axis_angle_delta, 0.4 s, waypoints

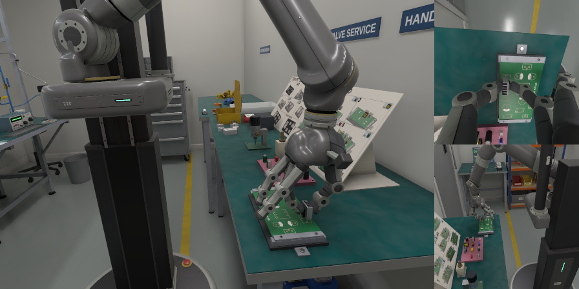R 316 483 859, 0 -7 -100, -2 -100 7, 11, tips 0 -19 175, 30 108 171, 0 16 178, -30 94 176. Base. Camera 767 258 1159, -95 8 -31, 10 99 -4

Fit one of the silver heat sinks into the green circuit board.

position: -0.1 0.0 -0.7; gripper: 0.0; thumb: 0.0 1.4 -0.6; index: 0.0 0.0 -0.1; middle: 0.0 -2.2 -0.9; ring: 0.0 0.0 0.0
base: 0.0 0.0 0.0
